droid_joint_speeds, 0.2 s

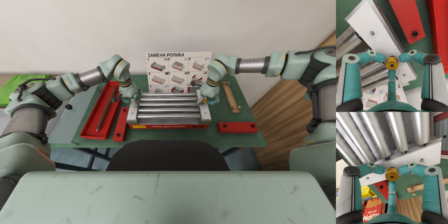R joints 95 39 -114 101 -114 81 -90, 498 -212 135, 0 0 -100, 62 -78 0, 34, tips 0 -25 133, 22 12 133, -21 13 133. L joints 71 40 -78 101 -141 112 111, 497 200 134, 0 -1 -100, 4 100 -1, 34, tips 0 25 133, 22 -12 132, -21 -13 133. Torso joints 437. Base. Head 0 57. Camera 97 0 659, 54 0 -84, 0 -100 0

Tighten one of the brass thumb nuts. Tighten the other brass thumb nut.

[0.15, -0.07, -0.23, -0.02, 0.18, -0.20, -2.16, 0.81, 0.000, 0.030, 0.000, -0.026, -0.010, 0.000, 0.020, -0.016, 0.000, -0.27, -0.06, 0.41, 0.01, -0.41, 0.40, 1.94, 0.80, 0.000, -0.030, 0.000, -0.016, 0.007, 0.001, 0.020, 0.015, 0.000, 0.000, 0.000, 0.000, 0.00, 0.00, 0.00]
